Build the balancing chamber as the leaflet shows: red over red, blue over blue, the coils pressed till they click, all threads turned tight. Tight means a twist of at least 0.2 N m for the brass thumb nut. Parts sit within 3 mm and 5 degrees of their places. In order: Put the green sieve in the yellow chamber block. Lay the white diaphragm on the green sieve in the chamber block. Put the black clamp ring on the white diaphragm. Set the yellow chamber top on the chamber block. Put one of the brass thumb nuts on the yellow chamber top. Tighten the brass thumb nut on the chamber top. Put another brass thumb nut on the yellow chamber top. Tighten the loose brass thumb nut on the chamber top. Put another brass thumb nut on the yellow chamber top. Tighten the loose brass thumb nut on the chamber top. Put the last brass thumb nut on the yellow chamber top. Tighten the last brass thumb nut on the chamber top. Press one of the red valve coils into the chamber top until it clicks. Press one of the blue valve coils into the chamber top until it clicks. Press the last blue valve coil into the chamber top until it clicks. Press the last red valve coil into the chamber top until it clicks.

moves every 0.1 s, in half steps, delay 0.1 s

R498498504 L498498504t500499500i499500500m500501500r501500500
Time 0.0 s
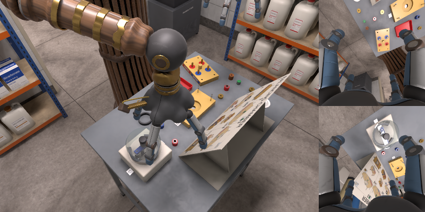C551 R498639339500600500548500588195t500390679i609500679m500609679r391500679e405541378 L568620474500600500452500412195t500610679i610500679m500390679r390500679e615545567

R495492506 L504494506500498500500t500494500i494500500m500506500r506500500
R488484510500502500500 L513490509500496500500t500488500i488500500m500512500r512500500
R476470517500504500500 L531488518500492500500t500489500i488500500m500512500r512500500
R463456524500504500500 L552488526500488500500t500491500i489500500m500511500r511500500
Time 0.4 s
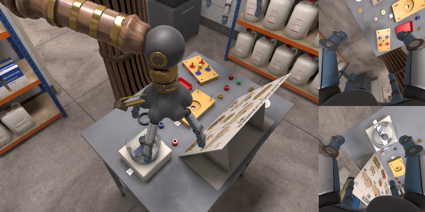C551 R496637340500600500549500587195t500390679i609500679m500609679r391500679e404540379 L570619475500600500454500411181t500601679i601500679m500399679r399500679e615545569

R448438532500506500500e448490532 L576490537498482499500t500494500i489500500m500511500r511500500
R434424540500510500500e432500541 L597494543498478499500t500495500i489500500m500511500r511500500
R435426539500510500500e431516539 L606502548500476500500t500495500i489500500m500511500r511500500
R445438533502506501500e447522529 L608512549500476500500t500493500i489500500m500511500r511500500
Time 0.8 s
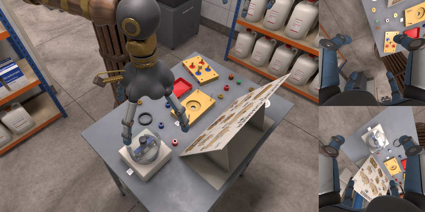C551 R484623347500600499554501584195t500390679i609500679m500609679r391500679e391537387 L589617483500600500468500405159t500592679i587500679m500413679r413500679e616545582

R460456520502504501500e467522517 L600536542501474498500t500492500i489500500m500511500r511500500
R476472512502504501500e481522506 L587566536501474498500t500491500i489500500m500512500r512500500
R487486507e491516500 L569590528501476498500t500491500i488500500m500512500r512500500
R495494506 L551606524499476497500t500491500i488500500m500512500r512500500
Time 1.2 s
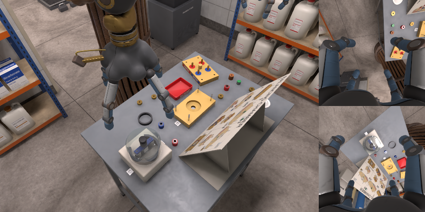C551 R476614350500600499557500582195t500390679i609500679m500609679r391500679e381541393 L610628492499600500487500401136t500582679i574500679m500426679r426500679e617551595

L534612517499476497500t500491500i488500500m500512500r512500500
L522616514499474497500t500491500i488500500m500512500r512500500
L515618510499474497500t500490500i488500500m500512500r512500500
L508618506498476499500t500488500i488500500m500512500r512500500
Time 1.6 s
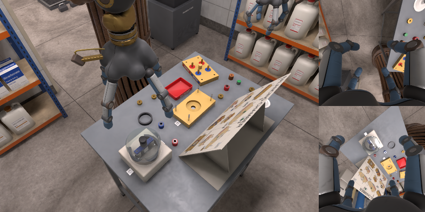C551 R476614351500600500557500582195t500390679i609500679m500609679r391500679e380542393 L618654495500600500507500400110t500571679i560500679m500441679r441500679e618563598

L503606504498478499500t500488500i487500500m500513500r513500500
L501586503499482497500t500488500i487500500m500513500r513500500
L498562504499488497500t500487500i487500500m500513500r513500500
L496540503498492499500t500487500i487500500m500513500r513500500
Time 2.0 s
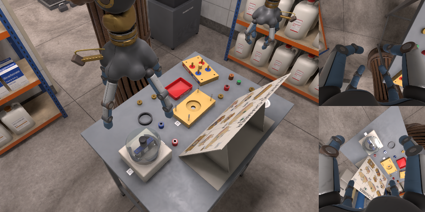C551 R476614351500600500557500582195t500390679i609500679m500609679r391500679e380542393 L619676495500600500522500402080t500555679i545500679m500456679r456500679e619576596

L496520503t500487500i487500500m500513500r513500500
L499506502t500487500i487500500m500513500r513500500
Lt500487499i493500499m500507499r507500499
Lt500487499i493500499m500506499r506500499
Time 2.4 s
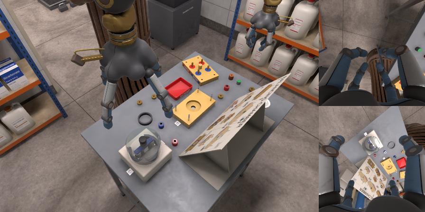C551 R476614351500600500557500582195t500390679i609500679m500609679r391500679e380542393 L619680495500600500524500403052t500541679i531500680m500469680r469500680e619580596

Lt500493500i498500499m500502499r502500499
Lt500492496i483500493m500517493r517500493
L500498504t500499500i499500500m500502500r502500500
R497496505 L499498506t500497499i497500499m500503499r503500499
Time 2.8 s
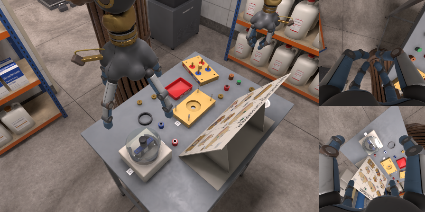C551 R476614351500600500557500582195t500390679i609500679m500609679r391500679e380542393 L619680495500600500524500403027t500527677i520500676m500480676r480500676e619580596

Lt500487495i486500492m500514492r514500492
L498498504t500501501i504500502m500496502r496500502
R500496504 Lt500502501i502500501m500498501r498500501
Lt500496498i494500497m500506497r506500497
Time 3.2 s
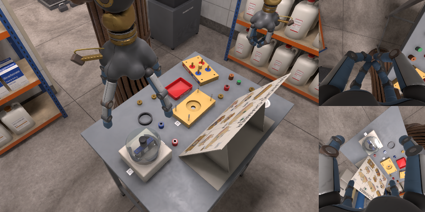C551 R476613351500600500557500582195t500390679i609500679m500609679r391500679e380542393 L619680496500600500524500403019t500522676i516500675m500484675r484500675e619580597

Lt500500502i506500503m500494503r494500503 B500499499
B498492490
B495480474
Lt500502501 B491467459
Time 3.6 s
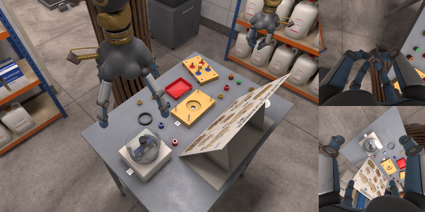C551 R471613350499600500559501581195t500390679i609500679m500609679r391500679e378542393 L617680491499600499522499402026t500524679i522500678m500478678r478500678e619580594

B489460451
B489460450
B491466457
B494478472
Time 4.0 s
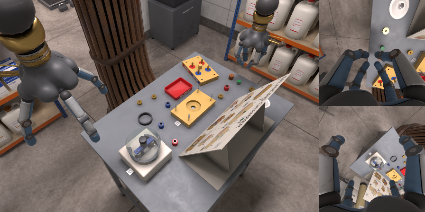C551 R428614336500600500570500571195t500390679i609500679m500609679r391500679e346542395 L594679455500600500507500400029t500525679i525500679m500476679r476500679e613580559

B498492489
R517490515
hold
hold
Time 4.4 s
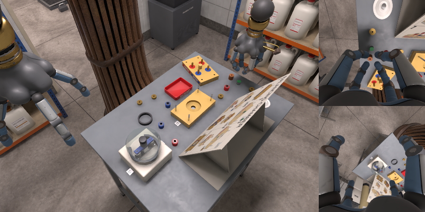C551 R422613337500600500572500569195t500390679i609500679m500609679r391500679e335541396 L591680450500600500504500400029t500525679i525500679m500476679r476500679e610580548

hold
L489494495501500498500
hold
hold
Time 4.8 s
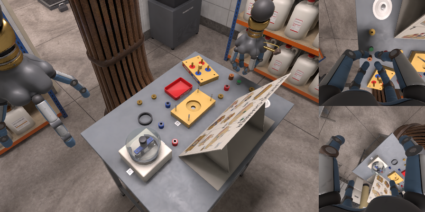C551 R420614335500600500572500569195t500390679i609500679m500609679r391500679e335542397 L589680448500600500504500400029t500525679i525500679m500476679r476500679e610580547

hold
hold
hold
hold
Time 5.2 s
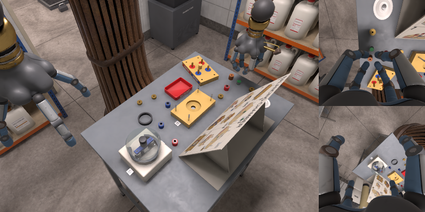C551 R421613336500600500572500569195t500390679i609500679m500609679r391500679e335542397 L590680449500600500504500400029t500525679i525500679m500476679r476500679e610580547

hold
hold
hold
L503510505500504500500
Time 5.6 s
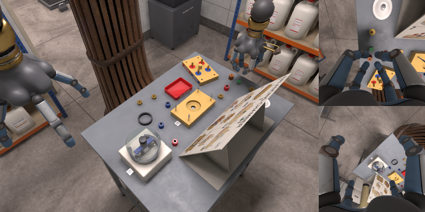C551 R420614336500600500572500569195t500390679i609500679m500609679r391500679e335542397 L590680448500600500504500400029t500525679i525500679m500476679r476500679e610580547

L503524505500510500500
L501546504500516500500
L501560502500522500500
L501552502500518500500
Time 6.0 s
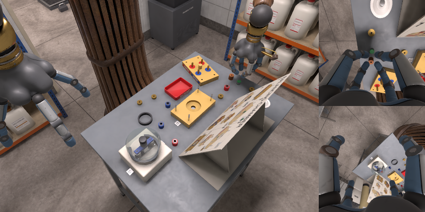C551 R421613336500600500572500569195t500390679i609500679m500609679r391500679e335542397 L590688449500600500495500400029t500525679i525500679m500476679r476500679e610583546

L499532504500512500500
L499514504
hold
R499498504
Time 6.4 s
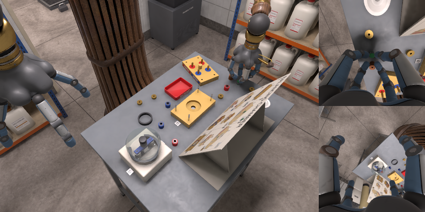C551 R421613336500600500572500569195t500390679i609500679m500609679r391500679e335542397 L590694449500600501487501401029t500525679i525500679m500476679r476500679e609587545

L499498502
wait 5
L498498501
hold
hold
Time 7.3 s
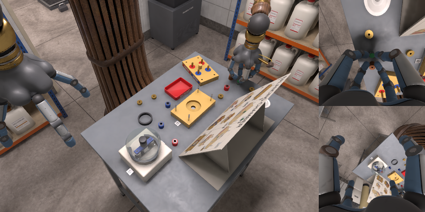C551 R421614336500600500572500569195t500390679i609500679m500609679r391500679e335542397 L590694449500600500487500401029t500525679i525500679m500476679r476500679e609587545

hold
L499512502
L499524502
L499528504
L501526504498500499500
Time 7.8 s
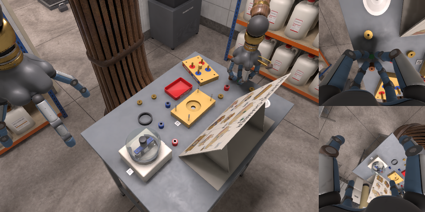C551 R421614336500600500572500569195t500390679i609500679m500609679r391500679e335542397 L590697449500600500487500401029t500525679i525500679m500476679r476500679e609588544

L499520502
L499512502
hold
hold
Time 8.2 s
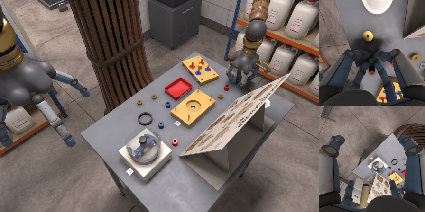C551 R421614336500600500572500569195t500390679i609500679m500609679r391500679e335542397 L590701449500600500487500401029t500525679i525500679m500476679r476500679e608591544

hold
Lt500495500i495500500m500505500r505500500
hold
Lt500495500i494500500m500506500r506500500
Lt500495500i494500500m500506500r506500500
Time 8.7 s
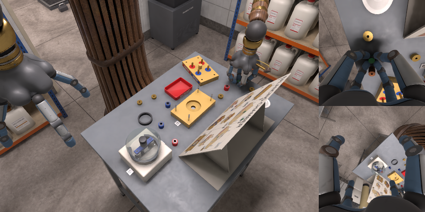C551 R421614336500600500572500569195t500390679i609500679m500609679r391500679e335542397 L590701449500600500487500401023t500521679i522500679m500479679r479500679e608591544

Lt500495500i494500500m500506500r506500500
Lt500499499i498500499m500502499r502500499
Lt500497497i494500496m500507496r506500496
Lt500494495i490500493m500511493r510500493
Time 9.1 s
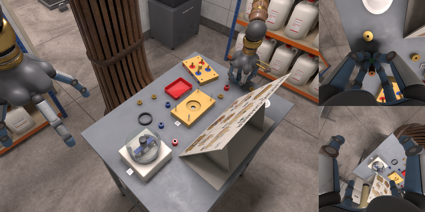C551 R421614336500600500572500569195t500390679i609500679m500609679r391500679e335542397 L590701449500600500487500401017t500519679i518500680m500482680r482500680e608591544

Lm500510494
Lt500494497i491499495m500509495r509500495
hold
hold
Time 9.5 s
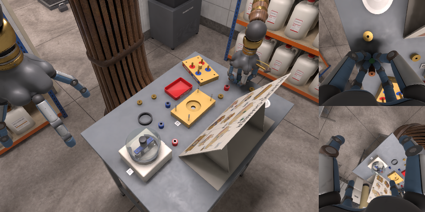C551 R421614336500600500572500569195t500390679i609500679m500609679r391500679e335542397 L590701449500600500487500401015t500518678i518500678m500483679r483500678e608591544

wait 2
L499494502
L499488502
L499470502
L498448501
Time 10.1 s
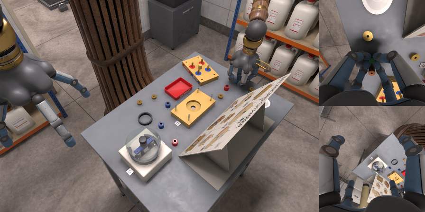C551 R421614336500600500572500569195t500390679i609500679m500609679r391500679e335542397 L590701449500600500487500401015t500518678i518500678m500483679r483500678e609591544

L486426492
L466412480
L443414466
L424432454
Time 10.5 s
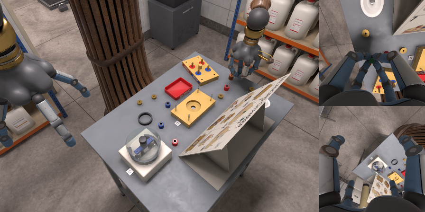C551 R421613336500600500572500569195t500390679i609500679m500609679r391500679e335542397 L586685446500600499487499401015t500518678i518500678m500483679r483500678e609582543

L412454444
L405474438e481504412
L401488437
L401496437
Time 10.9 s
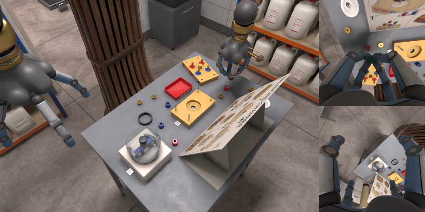C551 R420614336500600500572500569195t500390679i609500679m500609679r391500679e335542397 L567674434500600500487500401015t500518678i518500678m500483679r483500678e607578527

L403502438
L401510439
L405522440
L410538444
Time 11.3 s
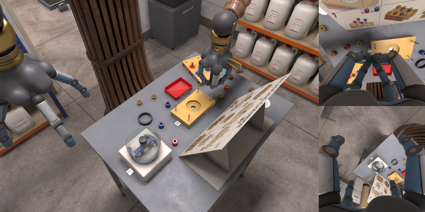C551 R421614336500600500572500569195t500390679i609500679m500609679r391500679e335542397 L548674421500600500487500401015t500518678i518500678m500483679r483500678e599580505

L429552457
L453560475
L477554487
L492538498
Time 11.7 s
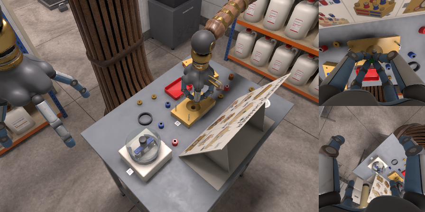C551 R420614335500600500572500569195t500390679i609500679m500609679r391500679e335542397 L529686409500600501487501401015t500518678i518500678m500483679r483500678e589588490

L499520504
hold
L499500502
hold
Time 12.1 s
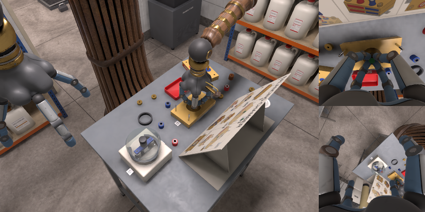C551 R421613336500600500572500569195t500390679i609500679m500609679r391500679e335542397 L528692408500600500487500401015t500518678i518500678m500483679r483500678e587591489

L499498502
hold
hold
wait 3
Lt500495498m499509495r508501496
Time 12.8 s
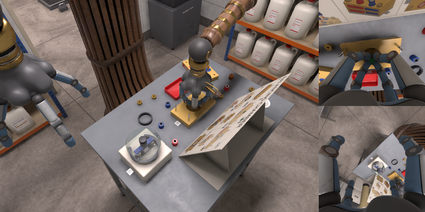C551 R421614336500600500572500569195t500390679i609500679m500609679r391500679e335542397 L528692408500600500487500401015t500518678i518500678m500483679r483500678e587591489

hold
hold
L499500504
L499504504
